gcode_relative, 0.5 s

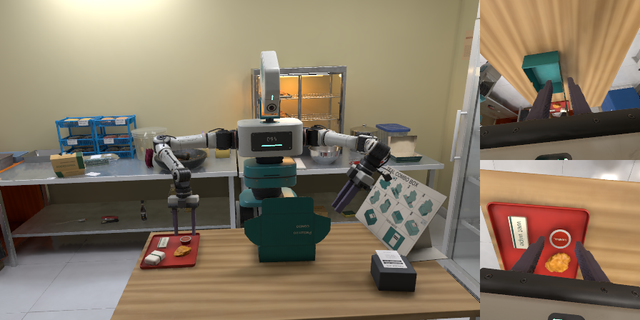R 408 -421 54, 17 -1 -99, 8 100 0, 66. L 595 193 231, -2 -55 -84, 100 -3 0, 33. Base. Camera 1769 -197 768, -96 2 -27, 3 100 -3

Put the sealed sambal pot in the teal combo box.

T1 G91 G1 X0.2 Y0.1 Z-30.6 A0.0 B0.1 C0.1 S63.3
